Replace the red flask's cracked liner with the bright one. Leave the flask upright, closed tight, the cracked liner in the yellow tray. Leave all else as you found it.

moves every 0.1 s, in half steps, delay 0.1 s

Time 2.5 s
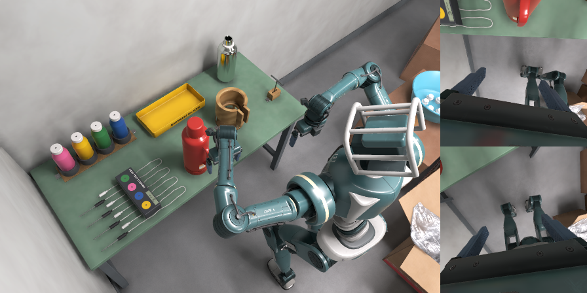C558 R601780442500600500587500549110e659734489 L520787414500600500587500550110e523735339

hold
R500496500 L500496500
R500486500e500486500 L500486500e500486500
R500472500e500470500 L500472500e500470500
R500460500e500460500 L500460500e500460500
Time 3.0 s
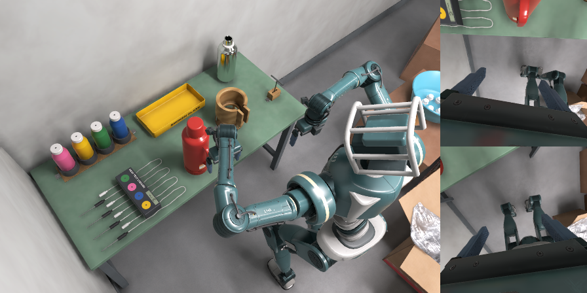C558 R601777442500600500587500549110e659733489 L520785414500600500587500550110e523734339

R500450500e499456498 L500450500e500456500
R500448500e501454497 L500448500e503454501
R500458500e500460500 L500458500e502458499
R500464500e500462500 L500464500e500462500
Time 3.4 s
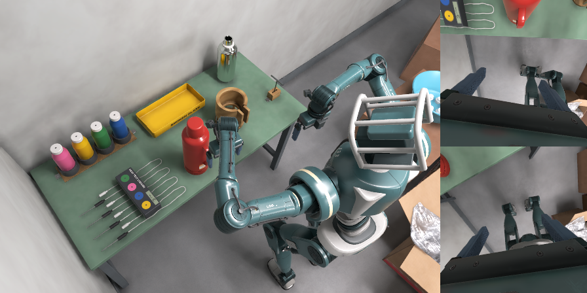C558 R601767442500600501587500549110e659723489 L520774414500600501587500550110e523724339

R500462500e500462500 L500464500e500462500
R500464500e500462500 L500464500e500464500
R500466500e500464500 L500464500e500464500
R500464500e500464500 L500464500e500464500
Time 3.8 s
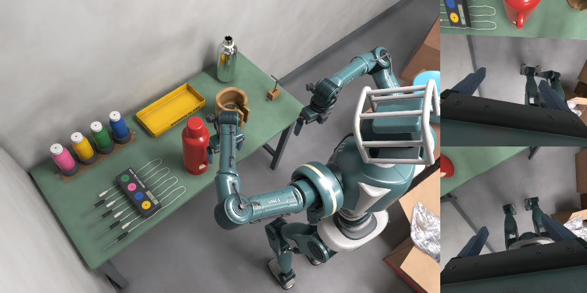C558 R601759442500600500587500549110e659715489 L520766414500600500587500550110e523716339

R500462500e500464500 L500464500e500464500
R500464500e500464500 L500466500e500464500
R500466500e500466500 L500466500e500464500
R500470500e499466503 L500468500e497466499
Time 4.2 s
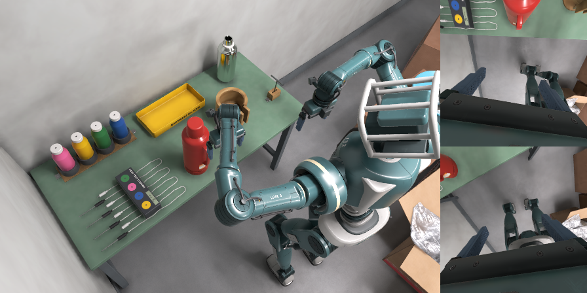C558 R601751442500600500587500549110e659707489 L520758414500600500587500550110e523708339

R500482500e499474503 L500480500e497474499
R500494500
hold
hold
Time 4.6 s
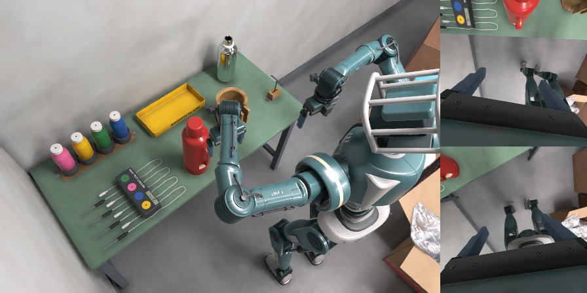C558 R601747441500600500587500549110e659702489 L520755414500600500587500550110e523702339

hold
hold
B501501501
B505504505
B510509513
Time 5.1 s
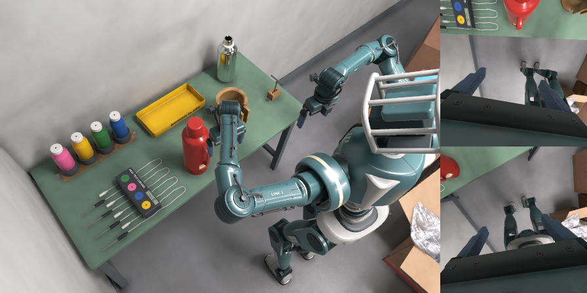C558 R600747442500600500587500550110e659702489 L519755414500600500587500550110e523703339

B516514520
B522519527
B528524533
B532529539
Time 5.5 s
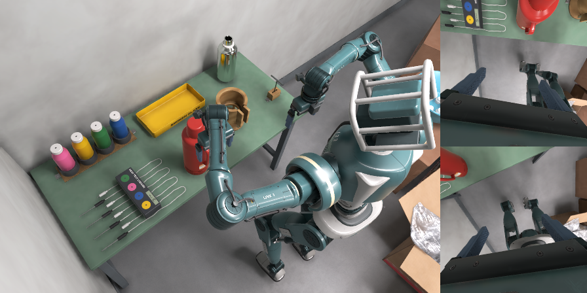C558 R587747442499600500583500555110e644702493 L508755409500600500583500556110e517703335

B535532543
B537534547
B539536549
B541538551
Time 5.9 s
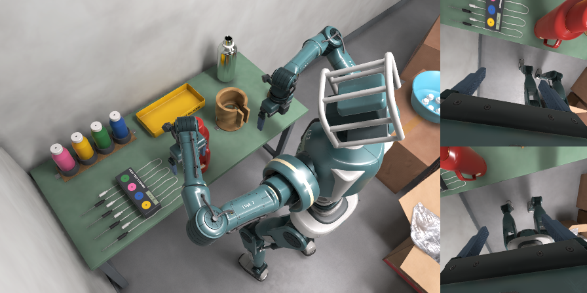C558 R559747439500600500575500566110e611702498 L485755396500600500575500567110e505703324

B542538551
B541537551
B539536549
B537534546
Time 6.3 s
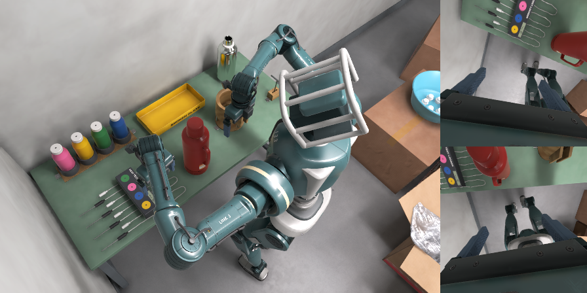C558 R527747432500600500563500577110e569702498 L461755377500600500563500577110e493703310

B534532543
B531528538
B526523532
B521518526
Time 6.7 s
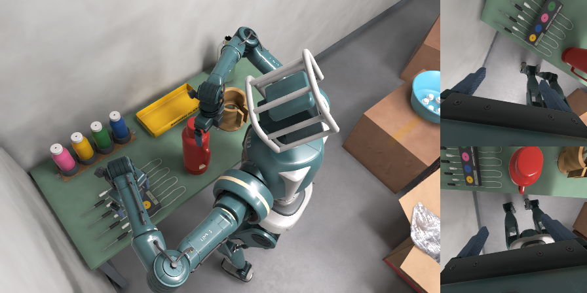C558 R503747422500600500553500585110e535702493 L444755360500600501553499585110e484703296

B515513519
B509508511
B504504505
hold
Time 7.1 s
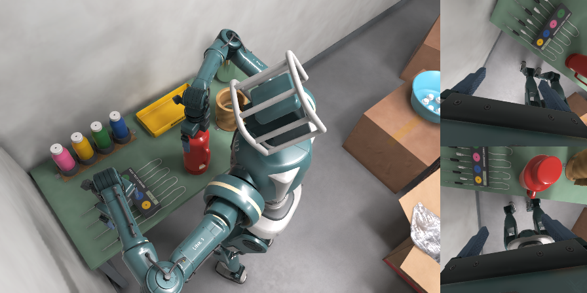C558 R494747418500600500549500587110e519702489 L439755352500600501549500587110e481703290

hold
hold
hold
hold
R503504512500504500464 L512506516511524507478
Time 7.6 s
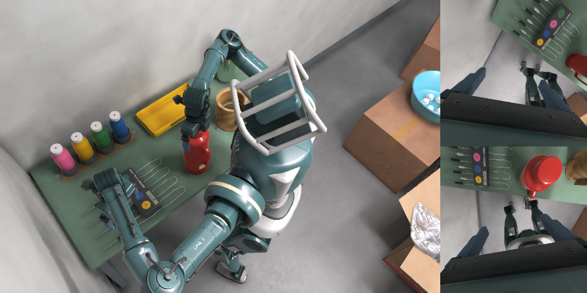C558 R494747418500600500549500587110e519702489 L439755352500600500549500587110e481703289

R506508529500508500500 L524512532523550512500
R512512551500512500500 L533514544531562517500
R516516570500518500500 L538514549534564522500
R517520580500520500500 L544516560537566527500e493684500
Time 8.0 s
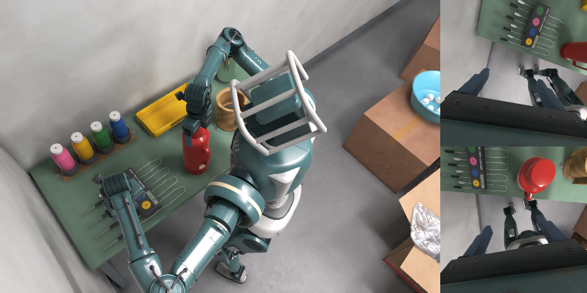C558 R495749424499600500553500584088e522703494 L443757358494599516573493568092e481717284

R516522583500520500500 L550518566539566531500e506670518
R517522585502522499500 L559518572542568531500
R520522586502522499500 L565514580543574530500
R518520587500522500500 L568510588539578523500e509588539
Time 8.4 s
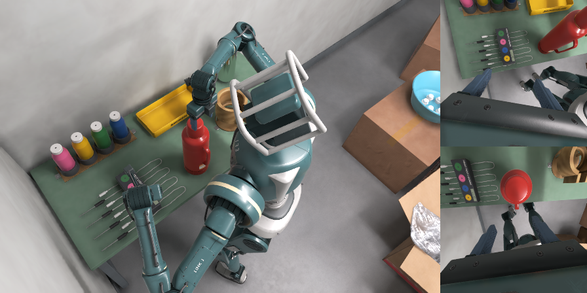C558 R499753442499600500566500575074e535708508 L455761372489587549598500522088e482755287

R517520585500522500500 L568504588531580517500e481550543
R515520577501520497500 L558498579519576509500e451514547
R513516566501516497500 L547494568508570502500
R512514560500514500500 L538492561503566498500
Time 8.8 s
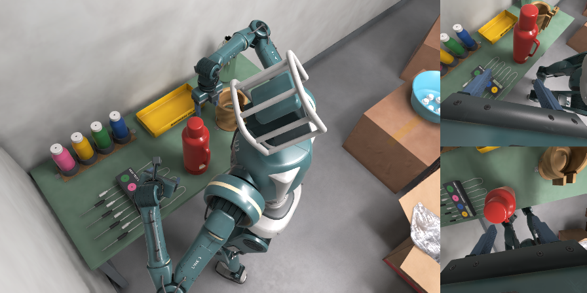C558 R503758461500600500578500563074e550714519 L469762391514572568593515465088e479767296

R512516560500514500500e555512519 L534492561499566498500
R512516565500516500500 L532492567496568500500
R513516569501518502500 L530492575492572507500e426488650
R517518576500520500500 L534494589493578520500e429448648
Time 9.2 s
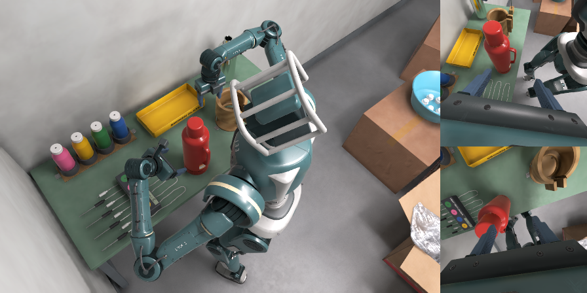C558 R505761474500600500584500554074e563717523 L477760405546572552563514424088e461768320

R519520584502522499500 L534500598496580533500e438412643
R518522587502522499500 L532510602500578544500e457396639
R518522587500522500500 L527516598504572551500e479394631
R517522585500522500500 L525516590506570554500e498398619
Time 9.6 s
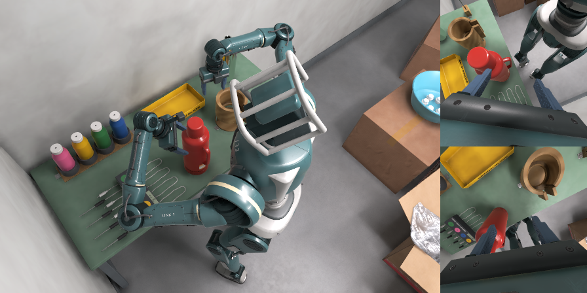C558 R509766493500600500592500539074e576722525 L484760427550585518504518402088e448752353

R517522585500522500500 L521516583507568552500e515406612
R516520583500520500500e543512498 L517514571506566545500e522420593
R515516573502518499500 L512510560506564538500e531448580
R511510549503514501500e518502499 L512508551503560533500e533444564
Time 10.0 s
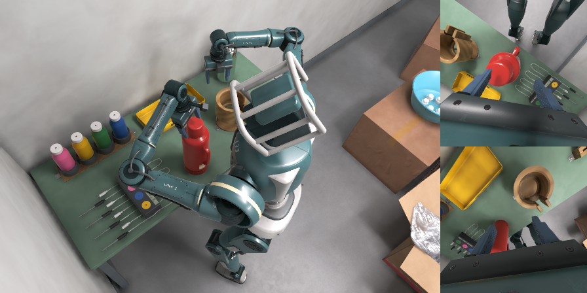C558 R513771512500600499597500524074e587725525 L489764445519598502447512416088e450731377

R506508526501508502500 L509510539501548525500e528454548
R503504512 L503504521501524513500e514478520
hold
L499500498502500499500
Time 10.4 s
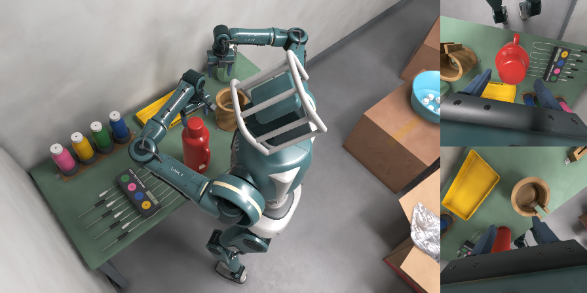C558 R515772519500600500599500517074e590726525 L491765453500600499421499439088e456722388

hold
hold
hold
L500514504
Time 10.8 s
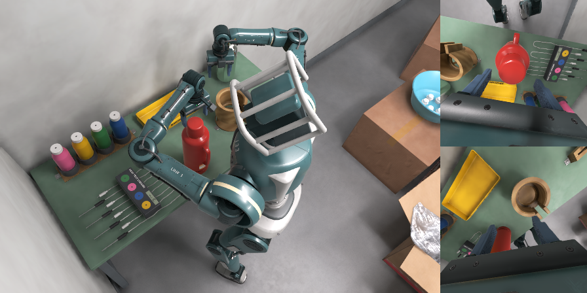C558 R515772519500600500599500517074e590726525 L491765453500600500421500439088e456722388

L501530506
L503552505
L502568503501500502500
L501574502
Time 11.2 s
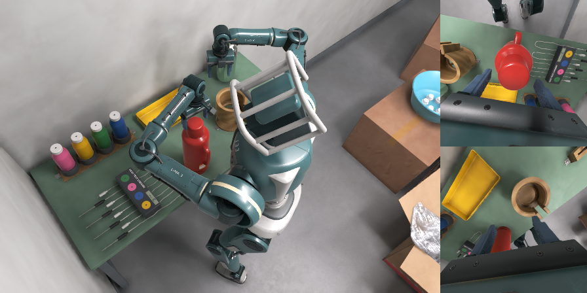C558 R515772519500600500599500517074e590726525 L492774454500600500421500439088e456726388

L501570502
L500556500
L500540500
L500530500
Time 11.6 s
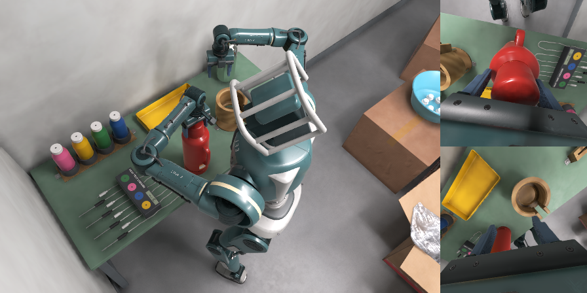C558 R514772519500600500599500517074e590726525 L491788454499600500421500439088e456734388

L500522500
L500522500501500497500
hold
hold
hold
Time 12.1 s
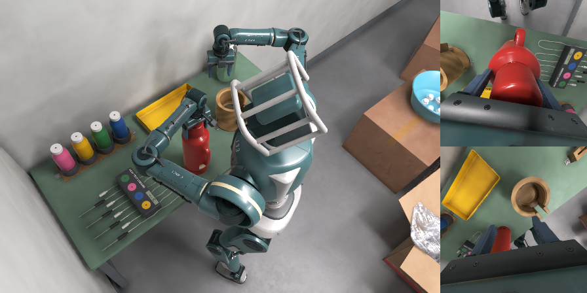C558 R515772519500600500599500517074e590726525 L491789454497600500421498439088e456735389

L500524500501494495500
L500528500501482495500
L502532499500466493500
L502534499500450493500
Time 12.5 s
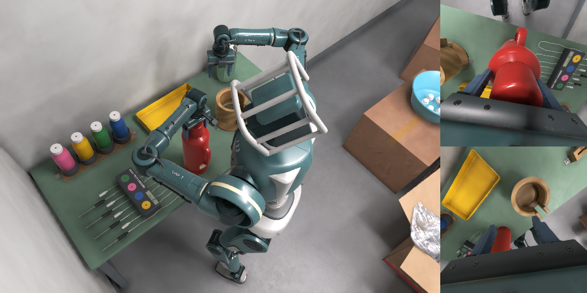C558 R515772519500600500599500517074e590726525 L491789455497600501426498432089e456735389

L503536498501434495500
L503536498503420494500
L503536498503412494500
L504538500505406492500
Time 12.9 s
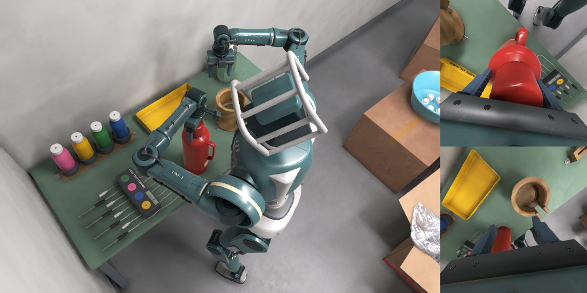C558 R515772519500600500599500517074e590726525 L491789455497600499469498405089e457737389

L504536500506406494500
L506536499507406496500
L507536500507408496500
L505538501508406498500
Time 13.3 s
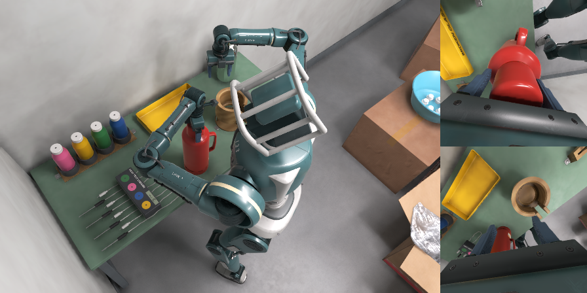C558 R515772519500600500599500517074e590726525 L491789454499600498538498407089e457739389

L504536502507406500500
L504536502507406500500
L504536502505406501500
L502538503506408503500
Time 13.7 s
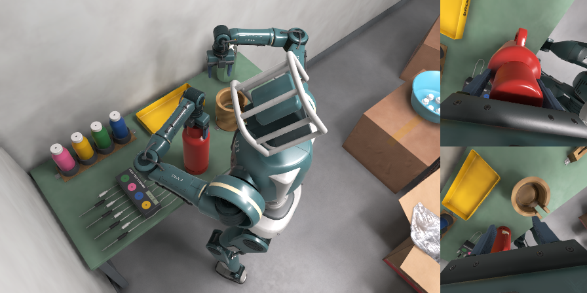C558 R515772519500600500599500517074e590726525 L491789454501600498589498454089e457743389

L502538503505408504500
L502536503502406503500
L502536503502406503500
L501538502502408503500
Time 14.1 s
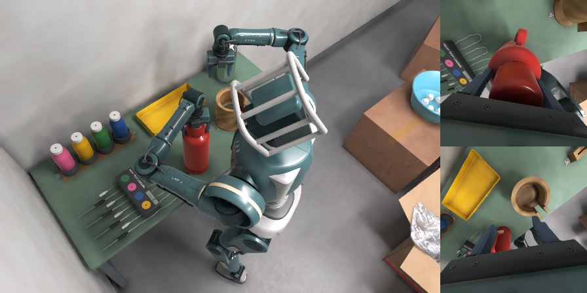C558 R515772519500600500599500517074e590726525 L491789454502600500598498522089e458746388

L499538503499406503500
L502536503498406501500
L500536504498406501500
L500536504500408500500
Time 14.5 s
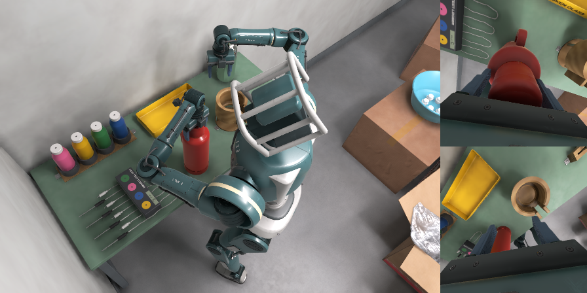C558 R515772519500600500599500517074e590726525 L491789454500600501561499580090e459750388

L499538503500406500500
L500536504499406498500
L500536504499406498500
L500538504499406498500
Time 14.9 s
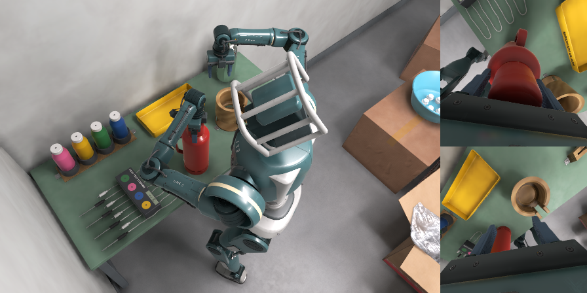C558 R515772519499600500599500517074e590726525 L492789454500600501495499600090e460754388

L498538504499414498500
L498538504500428500500
L499538503502452499500
L499538503501478497500
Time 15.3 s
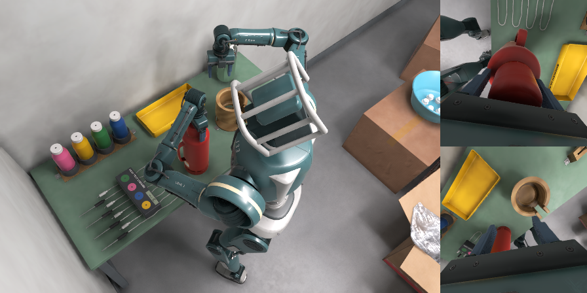C558 R515772519499600500599500517074e590726525 L492789454499600500441499581090e463759389

hold
L499538503500498500500
hold
L499530503e495500491
L499518503e489484493
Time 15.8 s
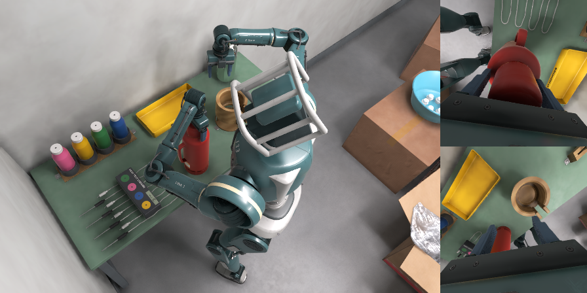C558 R515772519499600500599500517074e590726525 L492789454500600501437499578090e463760389

L499506503e488478495
L498494501e490478499
L498490501500512500500e487470498
L500492500500534500500e482452497
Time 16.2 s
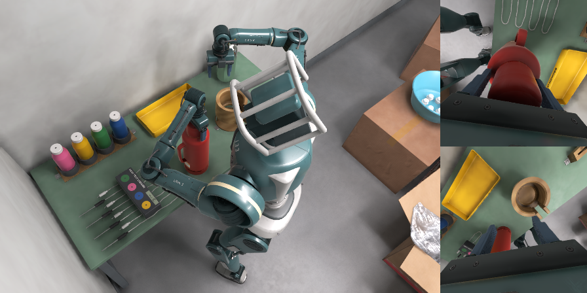C558 R515772519500600500599500517074e590726525 L492789454500600500437500578088e461755389

L500498500500558500500e484454496
L500500500500582500500
L500502500500598500500
L500500500500604500500
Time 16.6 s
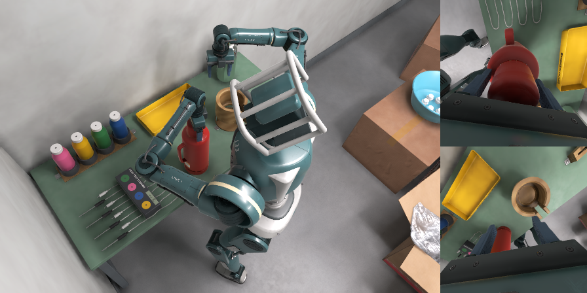C558 R515772519500600500599500517074e590726525 L492788454500600500475500597088e458747388

L500500500500604500500
L500502500498604501500
L500502500498604501500e496480500
L500500500500604500500
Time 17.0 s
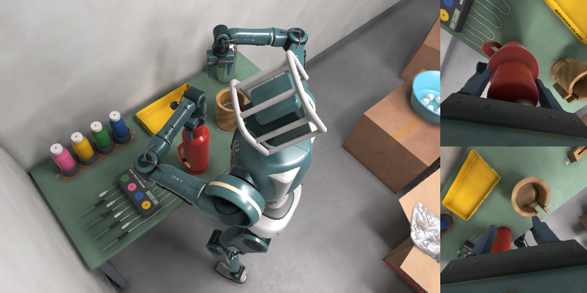C558 R515772519500600500599500517074e590726525 L491788454500600500551500586088e457744388

L500500500500592500500
L500500500500572500500
L500508500500544500500
L500520500500518500500
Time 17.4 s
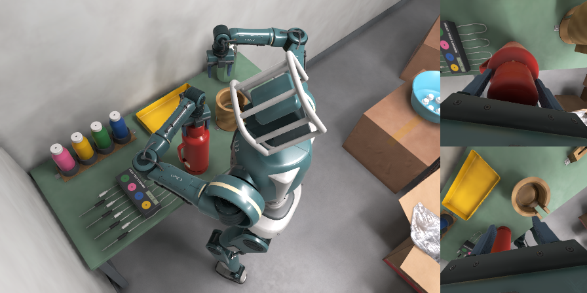C558 R515772519500600500599500517074e590726525 L492787454500600501594500535088e457742388

L500522500500504500500
L502522499
L500522500499488498500
L500522500500466496500
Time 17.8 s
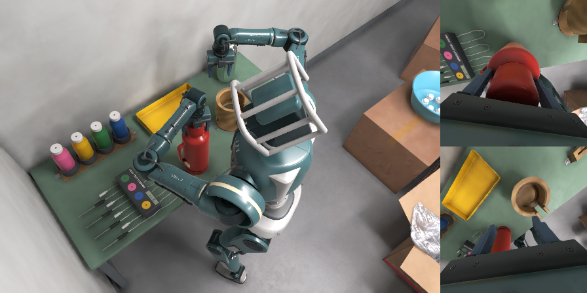C558 R515772519500600500599500517074e590726525 L491789454499600501596501527088e457742388

L500522500500440496500
L500522500501414497500
L502522499501398497500e501522495
L502522499501394495500e501520495
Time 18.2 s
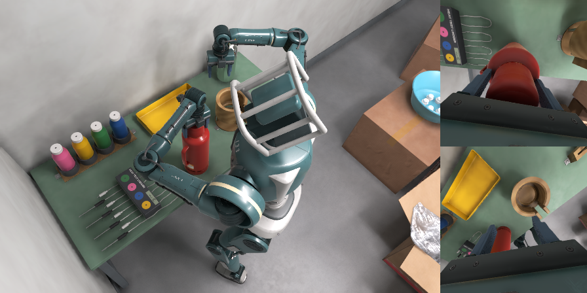C558 R515772519500600500599500517074e590726525 L491789454498600500577501563088e457743389

L502522499501392495500
L503522501502394496500
L503522501505394497500
L503524501505394497500
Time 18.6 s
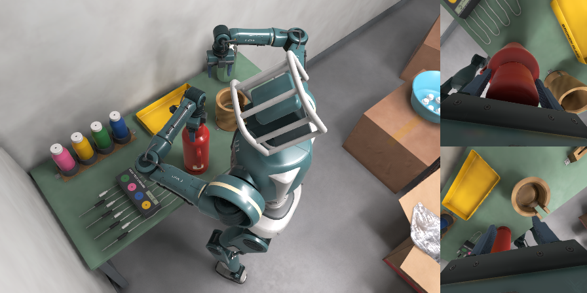C558 R515772519500600500599500517074e590726525 L491788454499600499509501600088e458746389

L501524502504406500500
L499524503504426500500
L499516503504450500500
L498500501503476501500e497500495
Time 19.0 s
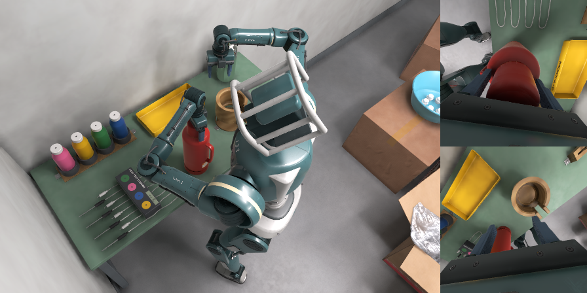C558 R515772519500600500599500517074e590726525 L492788454500600499446501584088e459750389

L498488501
L501482502e493476500
L500486500
hold
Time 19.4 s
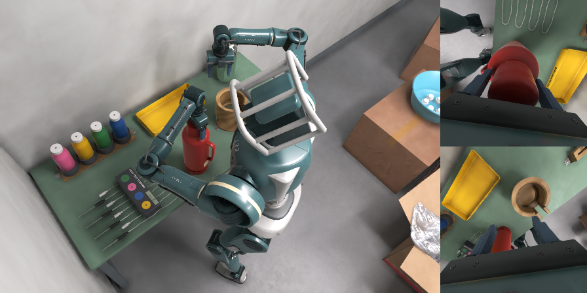C558 R515772519500600500599500517074e590726525 L492786454500600500438500578088e458748389

L500498500
hold
L500500500
L500500500500498500460
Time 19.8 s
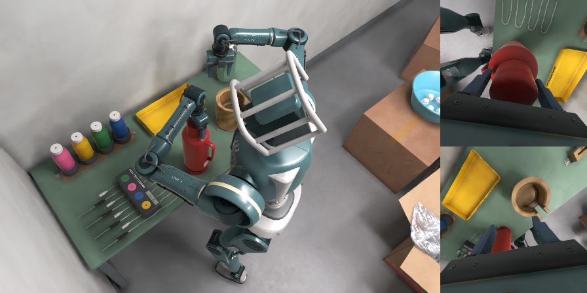C558 R515772519500600500599500517074e590726525 L492785454500600500437500578088e458747389

L500502500500498500460
L500502500500500500460
L500500500500502500460
L500500500500500500460
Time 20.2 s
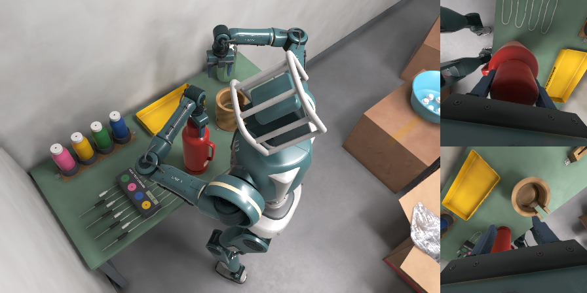C558 R515772519500600500599500517074e590726525 L492786454500600500437500578071e458747389

L500500500500500500490
L500492500500500500490e497488499
L500480500500500500490e493468500
L500460500500502500500e491446501
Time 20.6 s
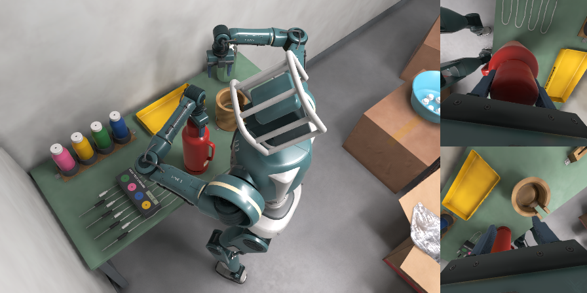C558 R514772519500600500599500517074e590726525 L491784454500600500437500578070e458746389

L500434500500508500500e492424502
Re500498500 L500412500500512500500e496400500
L500400500500514500500e501390497
L500392500500516500500e509394495
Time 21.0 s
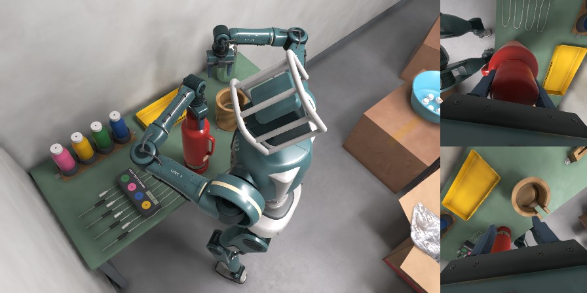C558 R514772519500600500599500517074e590725525 L491769454500600500442500582070e456730389

L500390500500516500500e517392490
L500392500501516502500e523398489
L500392500501516502500e529410490
L500392500500516500500e533422492
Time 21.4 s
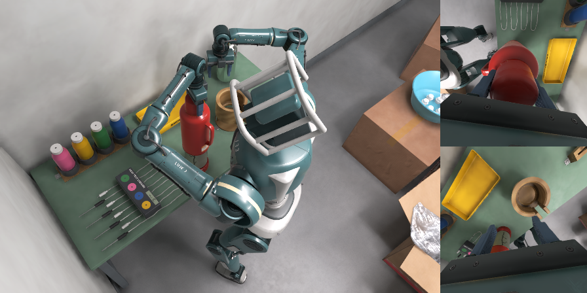C558 R515772519500600500599500517074e590726525 L491745454500600501453500588070e460706387

L500392500500516500500e537424492
L496392498500516500500e542424489
L491396496501516502500e545432490
L484414496501514502500e540446488
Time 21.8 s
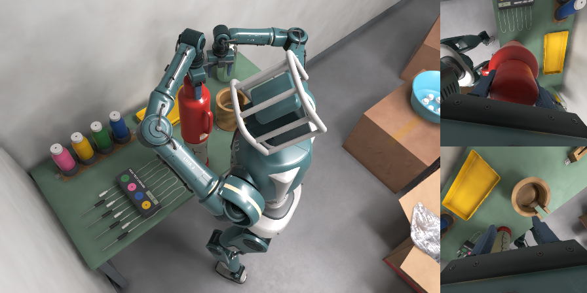C558 R514772519500600500599500517074e590726525 L491721454501600500465500594070e468689385

L478440494500508500500e526464489
L481468495500504500500
L491488496
hold
